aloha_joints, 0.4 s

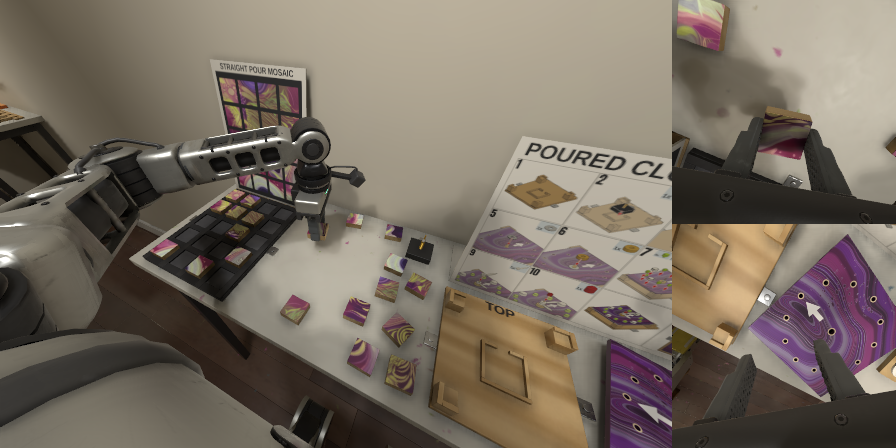R joints 78 87 -71 133 -85 96 3, 297 -324 131, 0 0 -100, 69 -72 0, 58. L joints 70 52 -72 107 79 -95 -23, 432 229 65, 1 0 -100, -97 -25 -1, 41. Torso joints 376. Base. Head 25 44. Camera 115 35 433, 65 30 -69, 42 -91 0
[1.228, 0.908, -1.258, 1.864, 1.376, -1.658, -0.405, 0.37, 1.366, 1.521, -1.238, 2.328, -1.488, 1.668, 0.044, 0.53, 0.376, 0.000, 0.000, 0.000, 0.436, 0.767]

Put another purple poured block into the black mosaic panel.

[1.120, 1.290, -1.178, 1.990, 1.444, -1.581, -0.069, 0.28, 1.366, 1.521, -1.238, 2.328, -1.488, 1.668, 0.045, 0.53, 0.376, 0.000, 0.000, 0.000, 0.434, 0.767]
